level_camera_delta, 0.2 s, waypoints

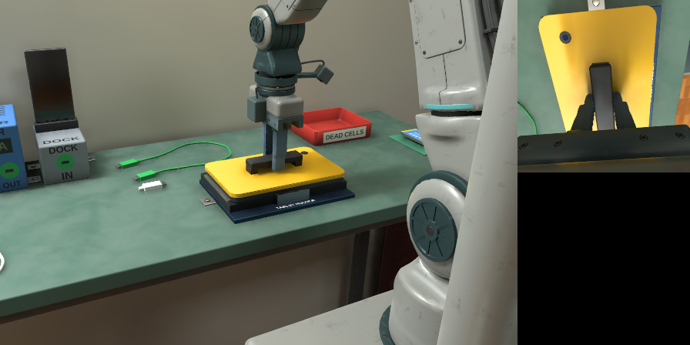R 30 351 839, 0 100 0, 43 0 -90, 25. Base. Camera 409, 1 41 91, 100 -1 0

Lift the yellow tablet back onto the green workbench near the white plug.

R490462493500500500490 B500500500
